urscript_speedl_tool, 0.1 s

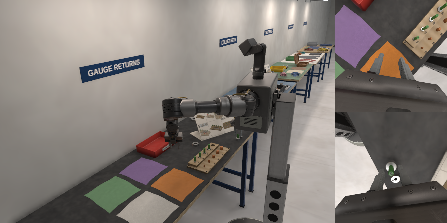R 549 930 1884, 0 100 0, -74 0 67, 37. L 5 771 1425, 5 94 34, 99 0 -13, 42. Base. Camera 985, -2 34 94, 100 5 0

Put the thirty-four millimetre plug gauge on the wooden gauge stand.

speedl(in_tool([0.001, 0.001, 0.032, 0.00, 0.00, 0.00]), a=5) # right
rq_move(168) # right
speedl(in_tool([0.000, 0.000, 0.000, 0.00, 0.00, 0.00]), a=5) # left
rq_move(157) # left
set_base([0.000, 0.000, 0.00])
